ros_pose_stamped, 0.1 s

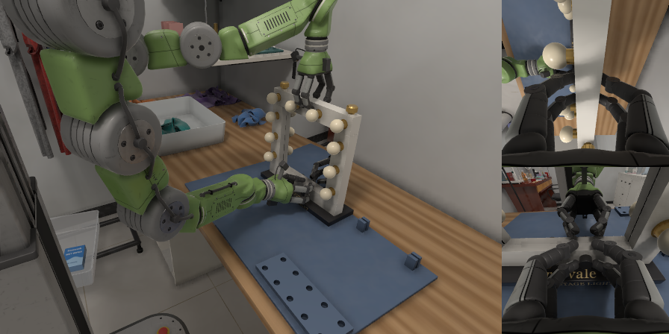R 621 -31 846, 95 5 -30, 6 -100 0, 18, tips 18 -17 146, 18 17 147, -18 18 147, -18 -17 147. L 645 3 1105, 6 -1 -100, 100 5 6, 26, tips 19 24 144, 18 -19 144, -18 -19 144, -18 24 145. Base. Camera 40 -646 1391, 46 74 -50, 86 -52 2
right_pose: {position: {x: 0.6209, y: -0.0308, z: 0.8457}, orientation: {x: -0.805, y: -0.024, z: -0.593, w: 0.015}}
right_gripper: {position: 0.0180}
right_thumb: {thumb_x: 0.0180, thumb_y: -0.0173, thumb_z: 0.1463}
right_index: {index_x: 0.0184, index_y: 0.0167, index_z: 0.1467}
right_middle: {middle_x: -0.0184, middle_y: 0.0176, middle_z: 0.1470}
right_ring: {ring_x: -0.0184, ring_y: -0.0175, ring_z: 0.1468}
left_pose: {position: {x: 0.6454, y: 0.0034, z: 1.1052}, orientation: {x: 0.688, y: 0.725, z: 0.017, w: 0.023}}
left_gripper: {position: 0.0264}
left_thumb: {thumb_x: 0.0185, thumb_y: 0.0236, thumb_z: 0.1444}
left_index: {index_x: 0.0184, index_y: -0.0188, index_z: 0.1435}
left_middle: {middle_x: -0.0184, middle_y: -0.0187, middle_z: 0.1437}
left_ring: {ring_x: -0.0184, ring_y: 0.0237, ring_z: 0.1450}
base: {forward: 0.0000, left: 0.0000, turn_left: 0.000}

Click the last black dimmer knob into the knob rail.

right_pose: {position: {x: 0.6243, y: -0.0301, z: 0.8452}, orientation: {x: -0.805, y: -0.023, z: -0.593, w: 0.015}}
right_gripper: {position: 0.0295}
right_thumb: {thumb_x: 0.0180, thumb_y: -0.0243, thumb_z: 0.1463}
right_index: {index_x: 0.0184, index_y: 0.0237, index_z: 0.1467}
right_middle: {middle_x: -0.0184, middle_y: 0.0186, middle_z: 0.1450}
right_ring: {ring_x: -0.0184, ring_y: -0.0195, ring_z: 0.1448}
left_pose: {position: {x: 0.6440, y: 0.0042, z: 1.0896}, orientation: {x: 0.688, y: 0.725, z: 0.013, w: 0.016}}
left_gripper: {position: 0.0118}
left_thumb: {thumb_x: 0.0184, thumb_y: -0.0162, thumb_z: 0.1218}
left_index: {index_x: 0.0184, index_y: 0.0298, index_z: 0.1082}
left_middle: {middle_x: -0.0184, middle_y: 0.0297, middle_z: 0.1097}
left_ring: {ring_x: -0.0184, ring_y: -0.0293, ring_z: 0.1080}
base: {forward: 0.0002, left: 0.0001, turn_left: 0.000}
